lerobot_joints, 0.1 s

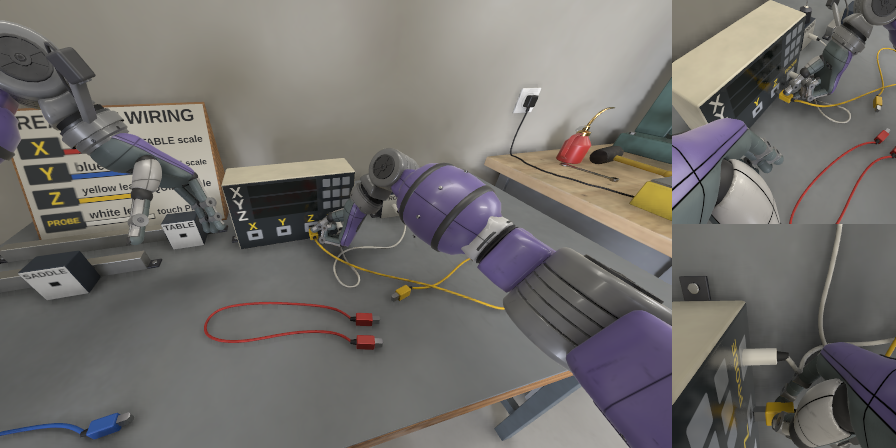R joints 109 4 -64 55 -89 75 -33, 631 148 58, 12 95 -27, -22 -24 -95, 0, tips 19 54 121, 22 77 128, 5 40 64, -10 37 58. L joints 131 76 -76 101 116 -90 28, 439 287 174, -49 -36 -79, -87 25 42, 96, tips 15 12 123, 21 -106 124, 4 -106 125, -13 -107 122. Torso joints 302. Base. Camera 205 16 380, 80 15 -58, 19 -98 0
{"right_j1.pos": 108.6, "right_j2.pos": 4.5, "right_j3.pos": -63.9, "right_j4.pos": 54.7, "right_j5.pos": -88.5, "right_j6.pos": 74.7, "right_j7.pos": -33.3, "right_grip.pos": 0, "right_thumb_x.pos": 18.7, "right_thumb_y.pos": 54.2, "right_thumb_z.pos": 120.9, "right_index_x.pos": 21.8, "right_index_y.pos": 77.1, "right_index_z.pos": 127.9, "right_middle_x.pos": 5.4, "right_middle_y.pos": 40.1, "right_middle_z.pos": 64.1, "right_ring_x.pos": -9.8, "right_ring_y.pos": 37.4, "right_ring_z.pos": 58.4, "left_j1.pos": 131.2, "left_j2.pos": 76.1, "left_j3.pos": -76.4, "left_j4.pos": 100.7, "left_j5.pos": 115.6, "left_j6.pos": -90.2, "left_j7.pos": 28.3, "left_grip.pos": 100, "left_thumb_x.pos": 15.0, "left_thumb_y.pos": 12.0, "left_thumb_z.pos": 123.1, "left_index_x.pos": 21.1, "left_index_y.pos": -105.7, "left_index_z.pos": 124.2, "left_middle_x.pos": 4.0, "left_middle_y.pos": -106.2, "left_middle_z.pos": 125.3, "left_ring_x.pos": -12.5, "left_ring_y.pos": -106.9, "left_ring_z.pos": 121.5, "t1.pos": 301.9, "forward.pos": 0.0, "left.pos": 0.0, "turn_left.pos": 0.0}

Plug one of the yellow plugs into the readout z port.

{"right_j1.pos": 109.3, "right_j2.pos": 3.0, "right_j3.pos": -63.7, "right_j4.pos": 51.4, "right_j5.pos": -88.3, "right_j6.pos": 74.9, "right_j7.pos": -35.2, "right_grip.pos": 0, "right_thumb_x.pos": 22.7, "right_thumb_y.pos": 72.4, "right_thumb_z.pos": 110.6, "right_index_x.pos": 20.6, "right_index_y.pos": 57.2, "right_index_z.pos": 124.4, "right_middle_x.pos": 5.4, "right_middle_y.pos": 39.9, "right_middle_z.pos": 63.9, "right_ring_x.pos": -9.9, "right_ring_y.pos": 37.2, "right_ring_z.pos": 58.8, "left_j1.pos": 131.2, "left_j2.pos": 76.0, "left_j3.pos": -76.4, "left_j4.pos": 100.6, "left_j5.pos": 115.6, "left_j6.pos": -90.2, "left_j7.pos": 28.3, "left_grip.pos": 100, "left_thumb_x.pos": 15.0, "left_thumb_y.pos": 12.0, "left_thumb_z.pos": 123.1, "left_index_x.pos": 21.1, "left_index_y.pos": -105.7, "left_index_z.pos": 124.2, "left_middle_x.pos": 4.0, "left_middle_y.pos": -106.2, "left_middle_z.pos": 125.3, "left_ring_x.pos": -12.5, "left_ring_y.pos": -106.9, "left_ring_z.pos": 121.5, "t1.pos": 301.9, "forward.pos": 0.1, "left.pos": 0.0, "turn_left.pos": 0.0}
